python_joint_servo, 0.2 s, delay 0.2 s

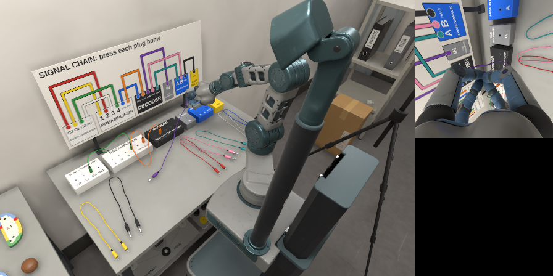R joints 52 -39 -14 143 -19 8 -135, 558 -117 235, 70 16 -69, -52 78 -35, 6, tips 0 -15 155, 8 0 152, 0 9 152, -14 0 155. Torso joints 589. Base. Camera -173 575 965, 48 -54 -70, -71 -70 6
arm.servo_j([0.910, -0.674, -0.250, 2.493, -0.326, 0.140, -2.360])
arm.gripper.move(0.006)
arm.move_thumb(0.000, -0.015, 0.155)
arm.move_index(0.008, 0.000, 0.152)
arm.move_middle(0.000, 0.009, 0.152)
arm.move_ring(-0.014, 0.000, 0.155)
torso.move(0.589)
base.move(0.000, 0.000, 0.000)

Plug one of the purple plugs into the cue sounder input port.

arm.servo_j([1.033, -0.930, 0.240, 2.367, -0.089, -0.299, -2.417])
arm.gripper.move(0.000)
arm.move_thumb(0.000, 0.008, 0.139)
arm.move_index(-0.020, 0.000, 0.129)
arm.move_middle(0.000, -0.020, 0.129)
arm.move_ring(0.022, 0.000, 0.127)
